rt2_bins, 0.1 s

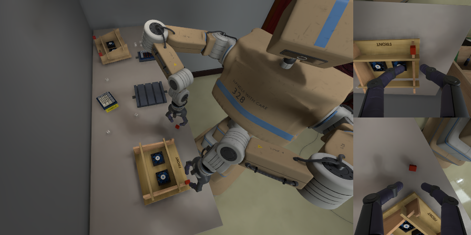R 310 -222 94, 1 1 -100, -44 90 0, 35, tips 0 -26 146, 0 26 146. L 466 37 161, 23 -12 -97, 37 93 -3, 30, tips 0 24 146, 0 -23 146. Base. Camera 613 84 841, -37 -37 -85, -76 65 4

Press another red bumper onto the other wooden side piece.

0 126 127 122 129 129 123 184 128 128 128 128 128 128 128 128 128 128 128 128 193 128 128 128 128 128 128 128 128 128
